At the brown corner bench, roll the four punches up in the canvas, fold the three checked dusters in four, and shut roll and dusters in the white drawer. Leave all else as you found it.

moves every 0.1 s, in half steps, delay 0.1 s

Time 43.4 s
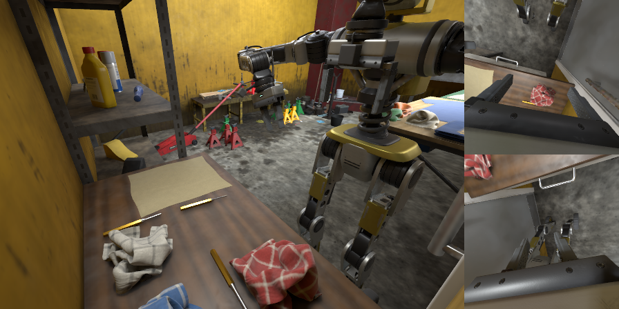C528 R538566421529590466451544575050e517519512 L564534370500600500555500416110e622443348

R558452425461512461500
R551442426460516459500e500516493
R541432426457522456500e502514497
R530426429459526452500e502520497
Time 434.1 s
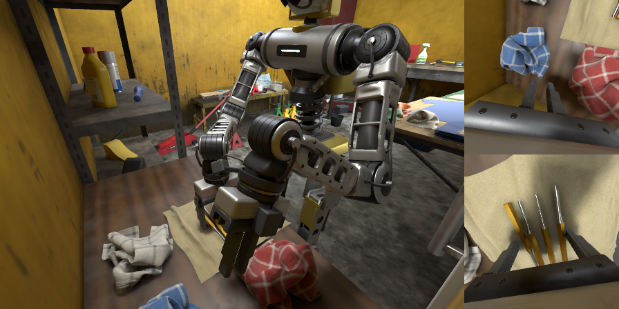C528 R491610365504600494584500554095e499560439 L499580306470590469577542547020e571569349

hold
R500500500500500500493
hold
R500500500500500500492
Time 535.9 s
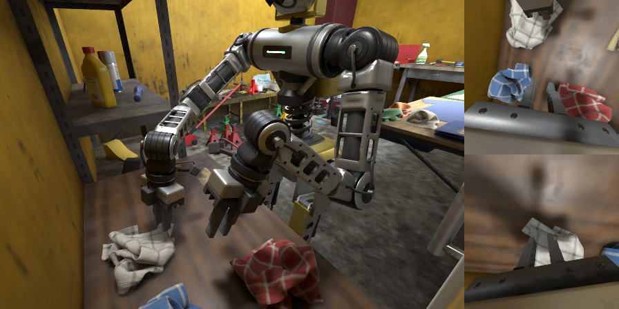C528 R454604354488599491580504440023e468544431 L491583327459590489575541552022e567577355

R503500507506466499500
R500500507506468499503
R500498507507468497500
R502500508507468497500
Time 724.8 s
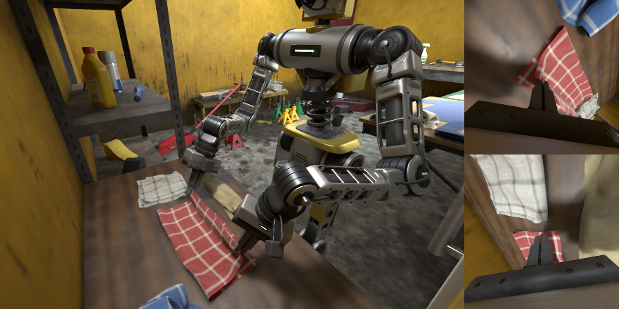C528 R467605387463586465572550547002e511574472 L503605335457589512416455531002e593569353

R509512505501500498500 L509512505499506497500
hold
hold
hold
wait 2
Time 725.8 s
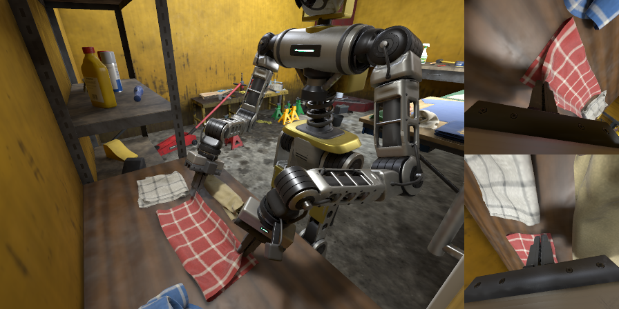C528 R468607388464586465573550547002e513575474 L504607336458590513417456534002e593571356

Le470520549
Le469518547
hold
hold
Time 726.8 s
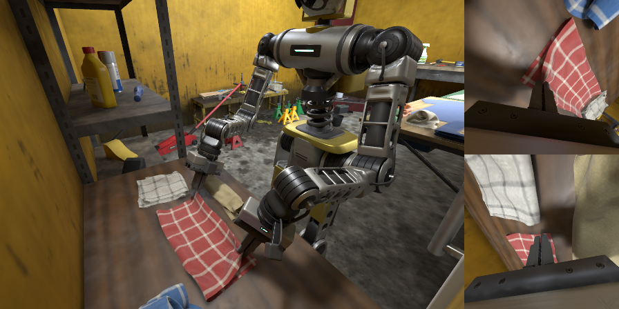C528 R468607388464586465573550547002e513575474 L504607336458590513417457535004e586576367

R505494503 L508492498
R510488506 L515484498
R515484509 L519476500e510502504
R516478512500500500503 L521470501498500499504
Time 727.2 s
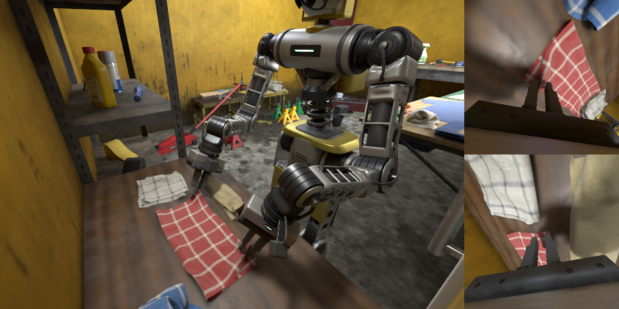C528 R470606389464586465573550547015e513575474 L507605336458590513417457535014e587576367

R517470515 L517464503495500497500
R515464514500500500503 L514462504493502493500
R514458516 L510460504491502492500
R510454518500500500505 L503458502489504495506
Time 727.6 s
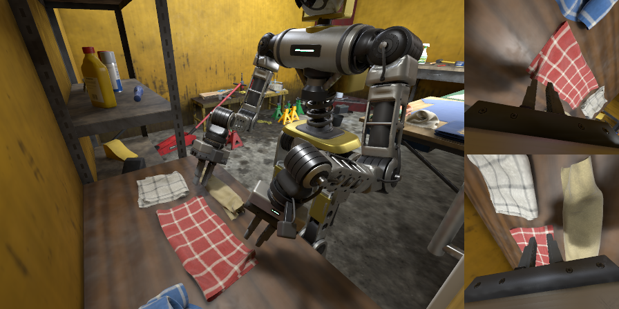C528 R473598392464586465573550547021e514576476 L510597336461592509416461537018e588575366

R506450525498500499500 L490460505485506498500
R499446532497502498506 L476466509480508502504e480494495
R491442541497502498500 L460470515479510504500e472494499
R486440545497502498500 L448472520479512504500e463492499
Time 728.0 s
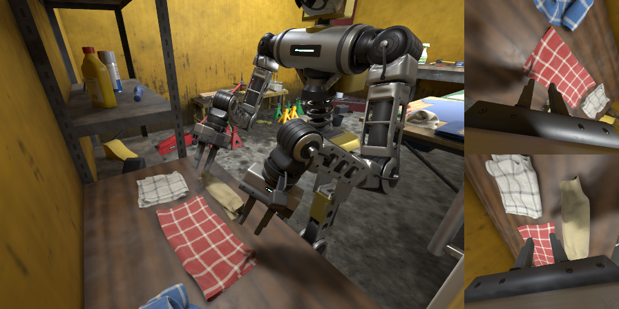C528 R474587399464586463573550546032e512576478 L507589338462592499418467546028e586574364

R488448539497500498500 L451478519483510501500
R489462529 L463486515487506502500
R493480515498500499500 L480492506
R497494505498502499503
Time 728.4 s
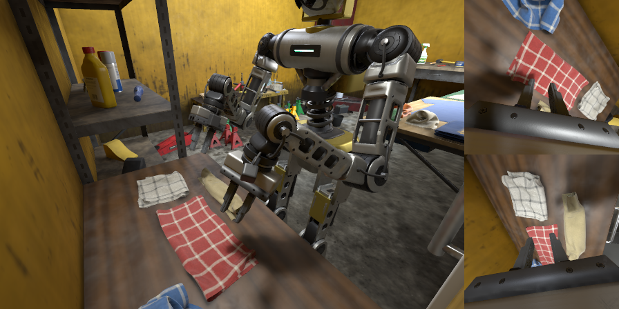C528 R471577406465585461574550545032e509575481 L497584341460591490421471554028e579572363

hold
hold
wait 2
R499500506 L485502509497504501503
R497500512 L469504521494508499507
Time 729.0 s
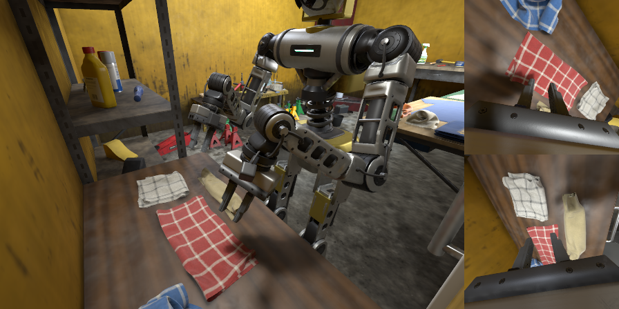C528 R471577407465585461575550544035e509575481 L497584342460591490421471554028e578572363

R496500521499498497500 L452508529489512498500
R496500526498498496503 L439510535487516499504
R496498526497498498500 L434514539487518499500e456488515
R495498523497498498500 L437514539487518499503e456488518
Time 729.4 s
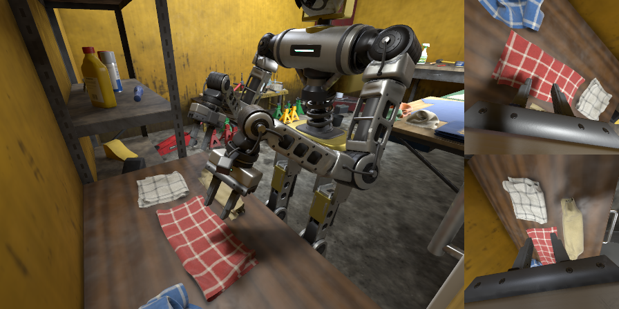C528 R470576411467585460575550544038e509576486 L485586349460591487427477565039e569570365

R496498518495498497500 L440516536487518499500e460486515
R497500517497500498503 L441518534488518497500e458484514
R498500515497500498500 L441520534488514497500
R498500511 L443520536490510496500
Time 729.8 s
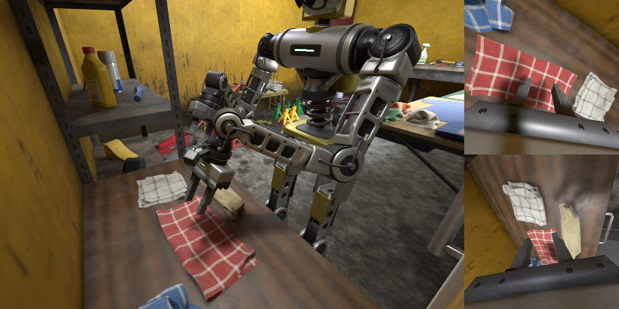C528 R470576416469585457575550543041e510576490 L472590356460590484436486576042e560566369

R499500509498498499500 L442522537491508495500
R500500507e508504502 L442526537491508495500
R500500507499500497500 L443530536491508495500
R500500507499500497503 L447532533494506494500
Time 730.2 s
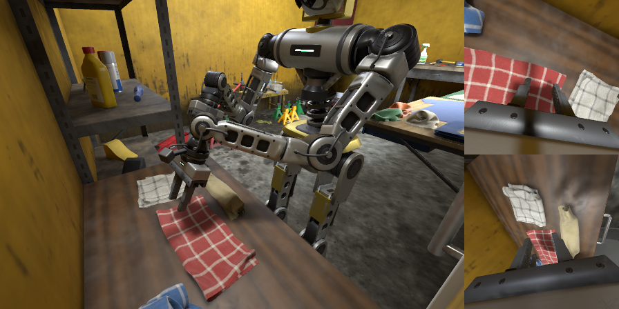C528 R469576417470584456575550543041e511576491 L461595364463591480440493580042e552562373

R499500506498500499500 L454532526494506494500
L461530518494506494500
R499498502498498499500 L471528508495506497500
L478526501497504498500
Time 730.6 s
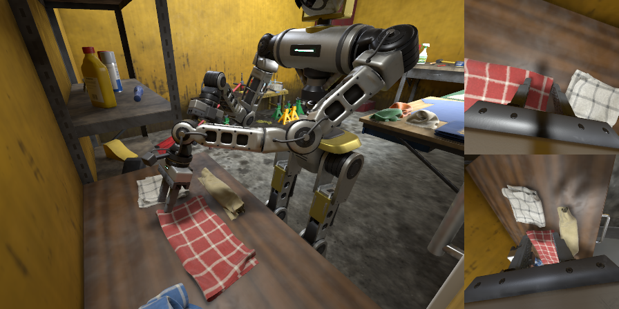C528 R469576419471584455576549543044e512577491 L450602369466591477444500583042e541553379

R499500502 L486524496
L490516496
hold
hold
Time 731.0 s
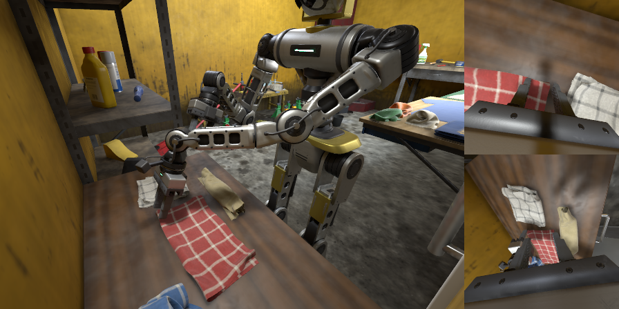C528 R469576419472584454576549543044e511577492 L447607369467591477446502584042e537548382

hold
hold
L500506500
L500510500
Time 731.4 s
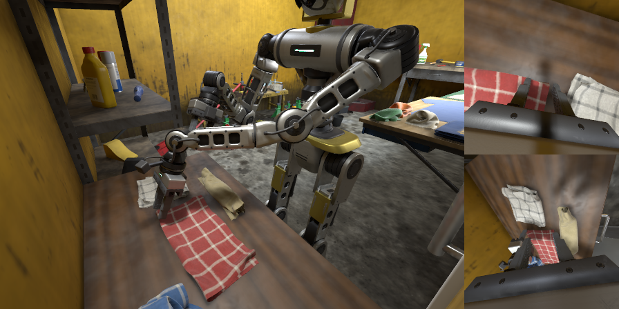C528 R469576419471584454576549543044e511577492 L447607369467591477446502584042e537549382

L497512501
L497510501
L499506502500498500500
hold
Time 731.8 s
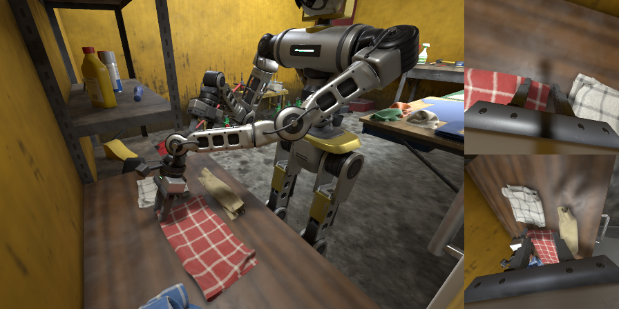C528 R469576419471584454576549543044e511577492 L446610369467591476445502583042e536547383

L500500500
hold
hold
L500502500
L498506499
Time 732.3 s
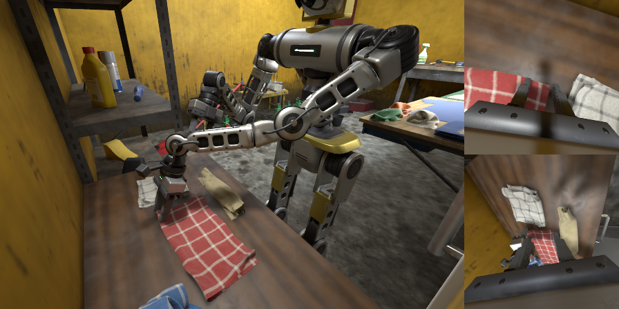C528 R469576419471584454576549543044e511577492 L446610369467591476445502583042e536547383

L497508498
L497508498
hold
hold
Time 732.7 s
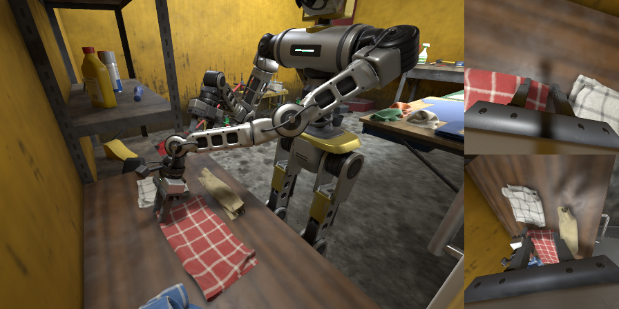C528 R469576419471584454576549543044e511577492 L446610369467591476445502583043e534546384

L501508498
L501508498500500500497
L500510500
L500510500500500500493
L501508503
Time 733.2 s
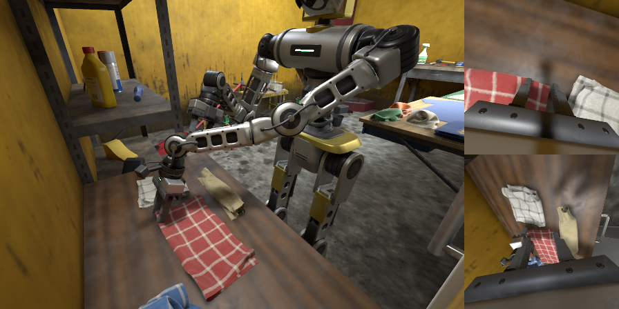C528 R469576419471584454576549543044e511577492 L445611369467591475445503583034e534545384

L500510504503500499495
hold
L500510504503500499494
hold
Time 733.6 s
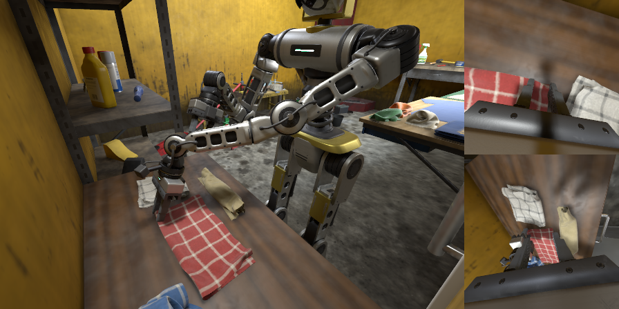C528 R469576419471584454576549543044e511577492 L445610369467591475445502583026e533544385

L501510505503500499494
L501510505
L501510505501500498495
L500510504
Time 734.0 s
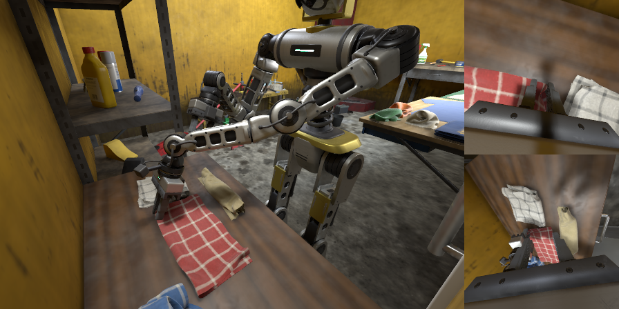C528 R469576419471584454576549543044e511577492 L445610370467591476445502583016e533544385

L501510503503500499494
L502510504
L502510504503500499495
L501512505
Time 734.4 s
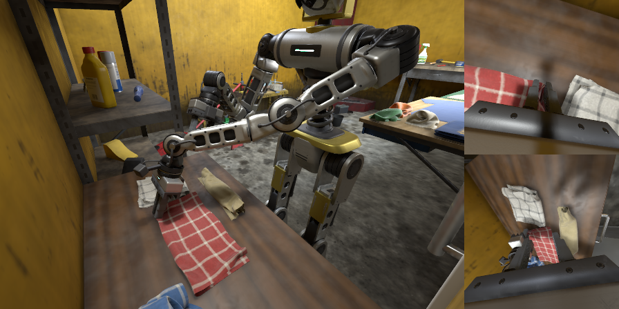C528 R469576419471584454576549543044e511577492 L444610370466591476445502584011e533543386

L501512506501500498495
L501510506501500498495
L501510506503500499495
hold
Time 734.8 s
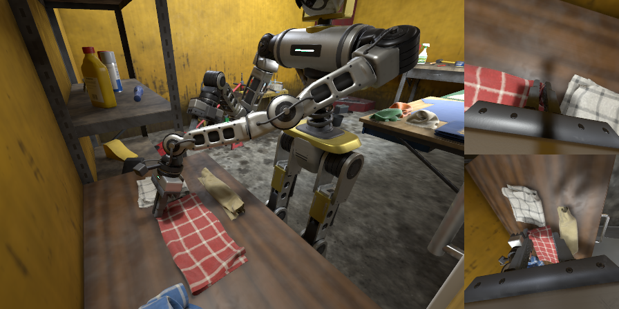C528 R469576419471584454576549543044e511577492 L444610371467591476445502584010e532542387

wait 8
L503508502
hold
hold
L504504500
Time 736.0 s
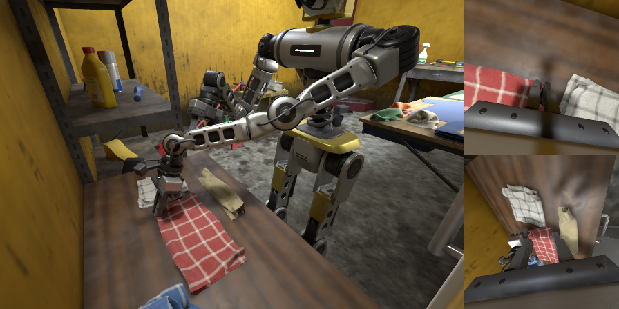C528 R469576419471584454576549543044e511577492 L444610371466591476445502584009e532542386

L506500501500498500500
L507492500
L505484499500498500500
L505480499
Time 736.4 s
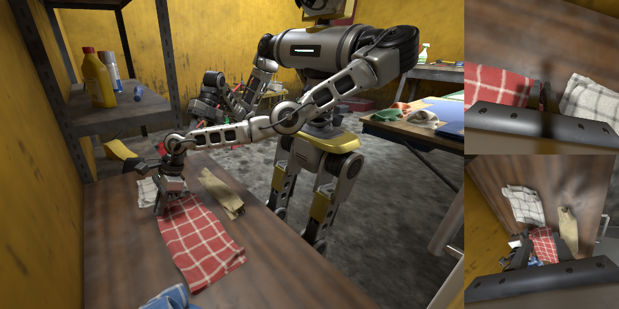C528 R469576419472584454576549543044e511577492 L445609371466591476445502583008e534545385

L507482500
L505484499500498500500
L503490499
hold
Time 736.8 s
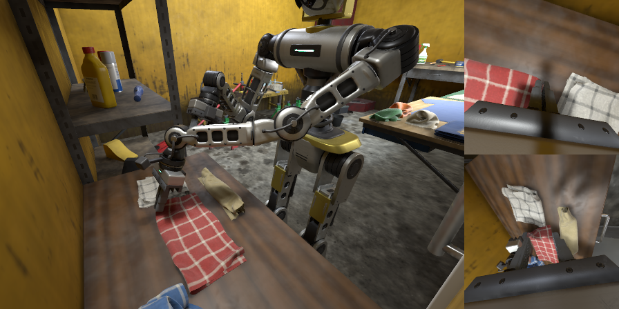C528 R469576419471584454576549543044e511577492 L446605371466591476444501583004e536548383

hold
L500500500
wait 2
R500500500498500499500 L504486498500498504500
R499500497 L509470494500494507500
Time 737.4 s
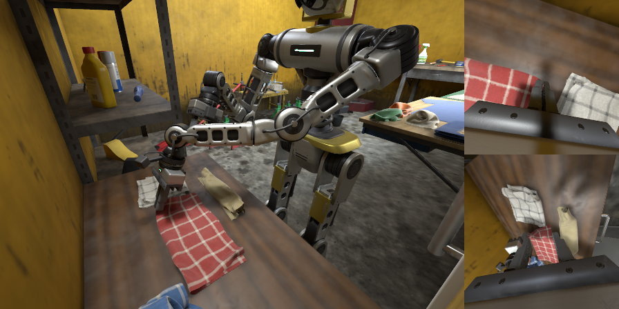C528 R469576419472584454576549543044e511577492 L446604371466591476443501582004e536548383

R499498495496500500500 L517458487501490510500
R497498493494500499500 L521448485501488514500
R498498492493500496500 L526444481502484515500
R499496490493498493503 L527444479507478516500
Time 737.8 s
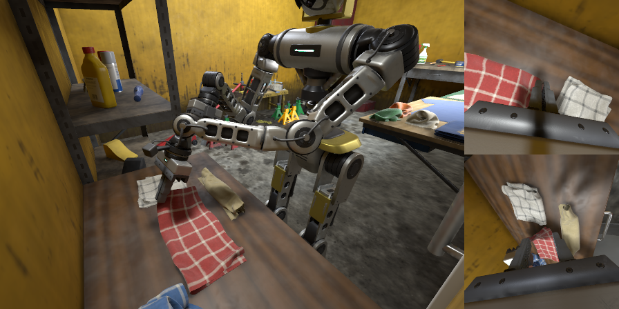C528 R469576418473583451577550541044e512577492 L450594368460588473437495578004e542555379

R497496489491496492500 L528446477508476517500
R496496488491496492500 L529448476507474519500
R498496485491496492500 L530450474509474520500
R498496485491498492500 L533450473512474519500
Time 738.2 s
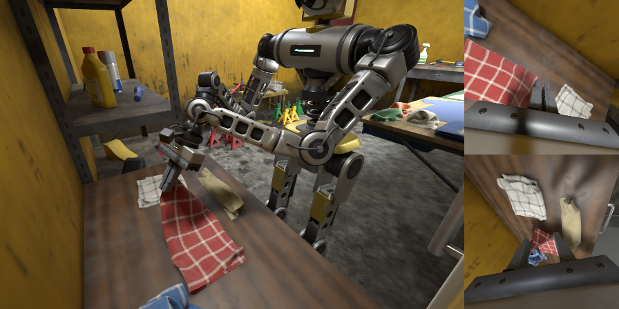C528 R468575415480581444579547540047e512577490 L457581363452583470425479562004e551561374

R496496484491498492500 L535452470510472518500
R497496482490496494500 L537454471510474518500e522518502
R498496480489496491500 L537454471512474519500
R501494479488496488503 L536456473512474519500
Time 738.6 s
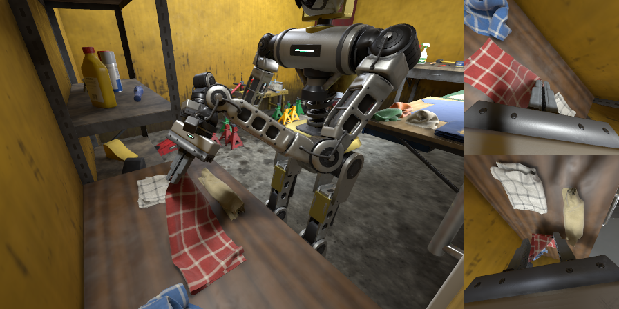C528 R468574411485578439580546538047e512577488 L464571357448579467419465546004e555564373

R500494477487494487500 L536458473514476520500
R501494475487494487500 L538458472514476520500
R505494473485494486500 L541458471515476521500
R506492471485494486500 L541460471515478521500
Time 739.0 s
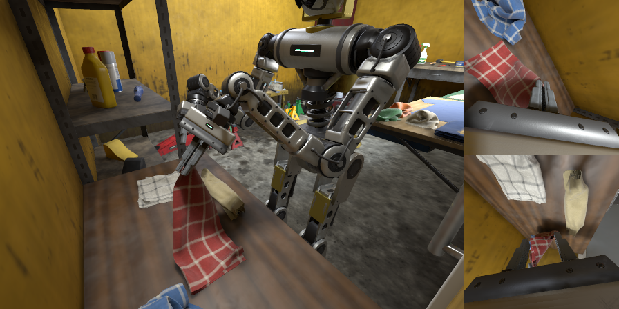C528 R468573406495572431583541538050e511576485 L473562351442574465419448526004e559567373

R505492468486494484500 L541460471516478519500
R506492466486494484500 L541460471516476519500
R508490465485494486500e504496470 L544462471515476521500e509510512
R509488463485494486500 L546462472514478520500
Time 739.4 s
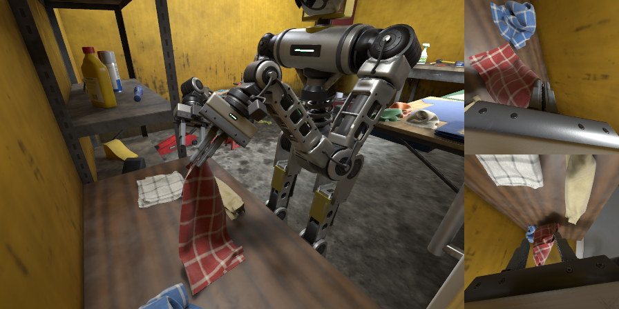C528 R469571399507564423586536537050e511576480 L482553344437568463425434505004e563570374

R510490461486494484500 L547464470514478520500
R509490459486494484500 L545466469515476521500
R510488457485494486500 L548466468515476521500
R512490458487494487503 L548468471516478519500
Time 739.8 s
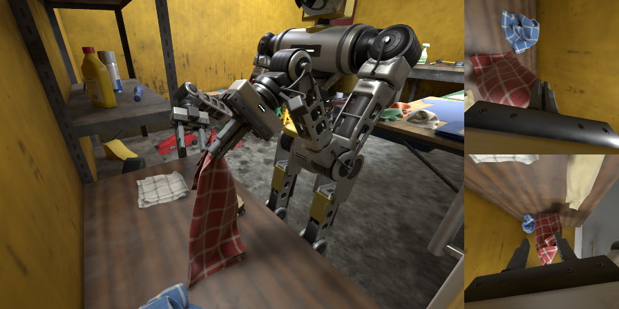C528 R471568390518554418588530538050e512575474 L492545338433562459438423485004e565571376

R510490464488494488500 L541474476512482515500
R507492474491496492500 L528482482507486511500e495500509
R503496488 L513490489503492507500
hold
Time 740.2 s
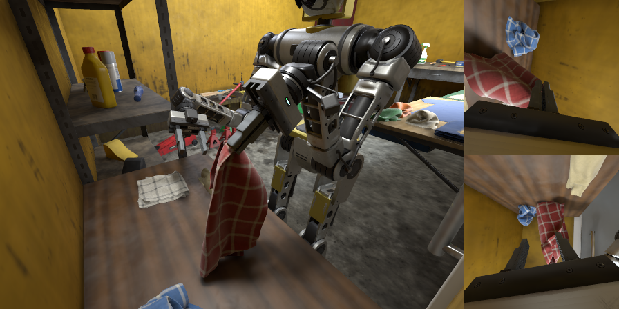C528 R473567383524546414588526539053e512573469 L500540333432558456449419471004e565572377

R500500500 L500500500500500500500
hold
R500502500501500498500
hold
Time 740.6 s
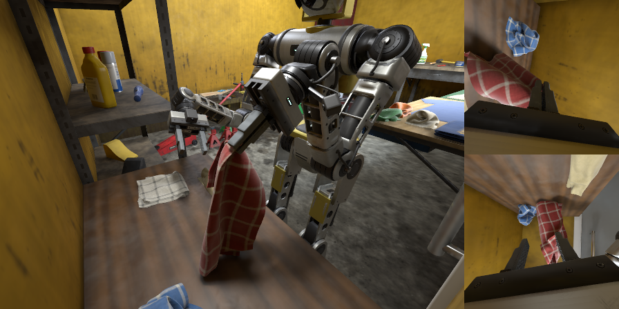C528 R473567383524546414588526539053e512573469 L500540333432558456449419471004e564572377

hold
hold
hold
hold
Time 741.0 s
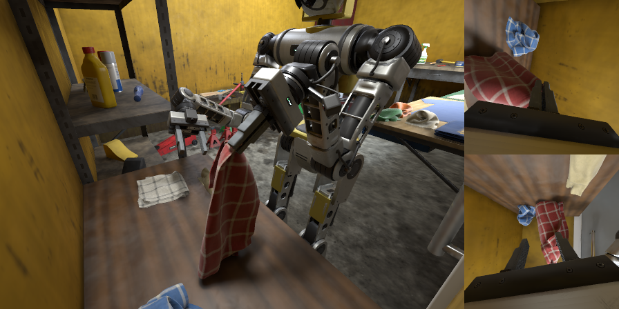C528 R473567383525546415588525539053e512573469 L500540333432558456449419471004e564572377

hold
hold
hold
hold
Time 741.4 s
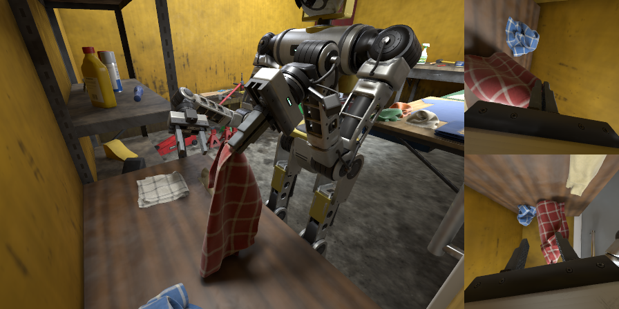C528 R473567383525546415588525539053e512573469 L500540333432558456449419471004e564572377

hold
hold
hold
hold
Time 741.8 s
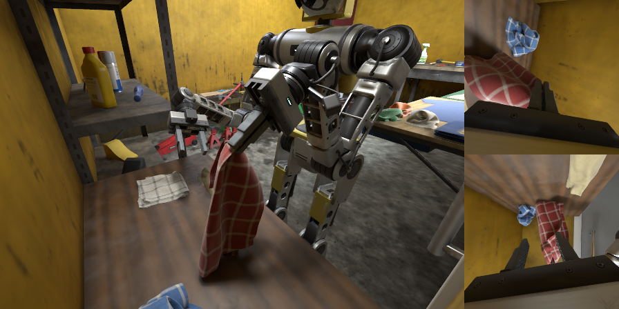C528 R473567383525546415588525539053e512573469 L500540333432558456449419471004e564572377

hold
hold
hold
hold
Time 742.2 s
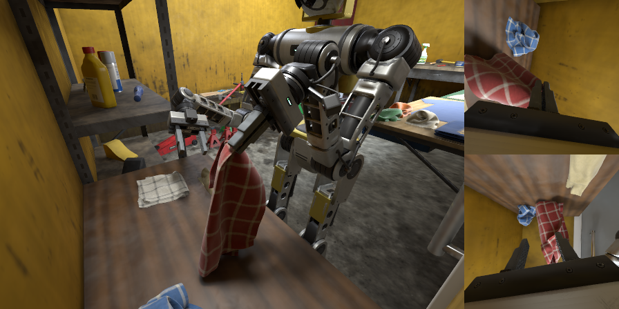C528 R473567383525546415588525539053e512573469 L500540333432558456449419471004e564572377

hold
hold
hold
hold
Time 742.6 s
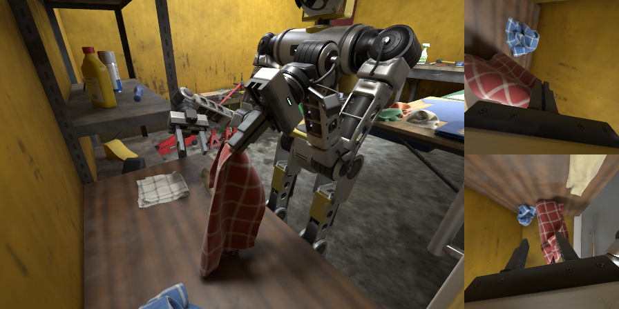C528 R473567383525546415588525539053e512573469 L500540333432558456449419471004e564572377

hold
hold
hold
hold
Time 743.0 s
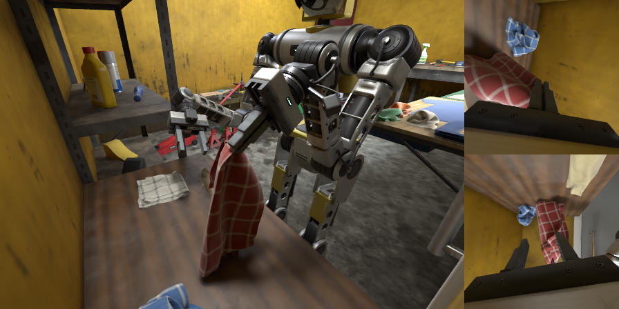C528 R473567383525546415588525539053e512573469 L500540333432558456449419471004e564572377

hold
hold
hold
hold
